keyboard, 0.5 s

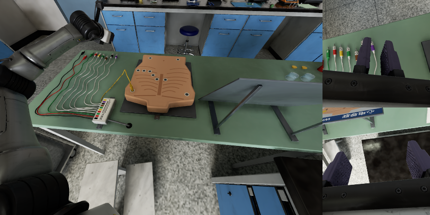R 565 29 65, 2 91 42, 100 0 -6, 94. L -283 263 650, 10 53 84, 88 35 -33, 20. Camera 428, 0 83 56, 100 0 0

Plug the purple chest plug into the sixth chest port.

L> a29 f85 w57 i1 q18 l18
